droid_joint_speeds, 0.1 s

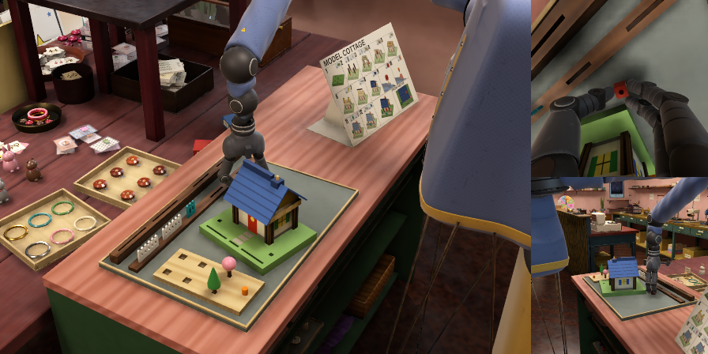R joints 98 26 -126 113 -57 -6 -44, 646 -100 41, 0 0 -100, -80 -61 0, 18, tips 0 -20 175, 15 21 177, -15 20 177. Torso joints 829. Camera 95 1303 1107, 27 -78 -57, -94 -33 0

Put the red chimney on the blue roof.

[0.00, 0.00, 0.00, 0.00, 0.00, 0.00, 0.00, 0.84, 0.000, 0.000, 0.000, 0.000, 0.000, 0.000, 0.000, 0.000, 0.000, 0.000]
